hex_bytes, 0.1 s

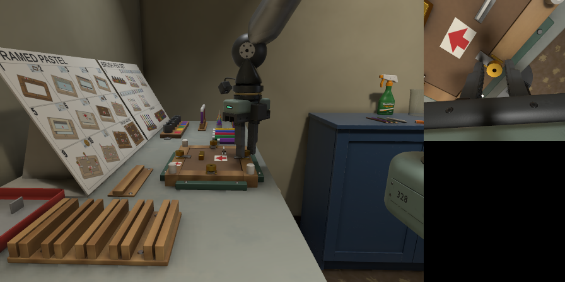R 81 174 627, 0 100 0, 77 0 64, 28. Base. Camera 219, 0 23 97, 100 0 0

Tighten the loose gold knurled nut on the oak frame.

8007FF8007F48027F8FF0800800800
